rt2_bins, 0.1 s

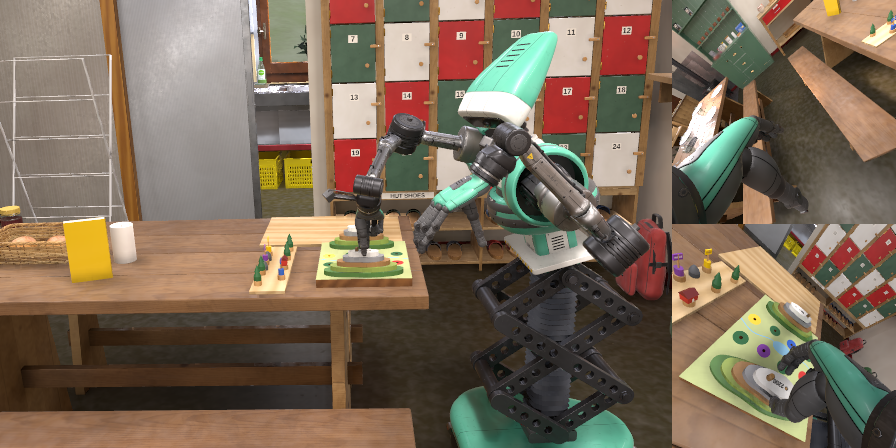R 500 2 99, 0 1 -100, -8 -100 -1, 41, tips 15 19 124, 24 74 125, 6 75 125, -10 39 64, -21 39 58. L 374 544 285, -1 0 -100, -100 0 1, 96, tips 15 12 123, 21 -106 124, 4 -106 125, -13 -107 122, -28 -104 102. Base. Camera 626 1753 693, -3 -96 -29, -100 4 -3

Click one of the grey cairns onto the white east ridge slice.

0 128 128 141 128 128 128 148 128 128 128 128 128 128 128 128 128 128 128 128 128 128 129 128 128 128 128 128 128 0 128 128 128 128 128 128 128 128 128 128 128 128 128 128 128 128 128 128
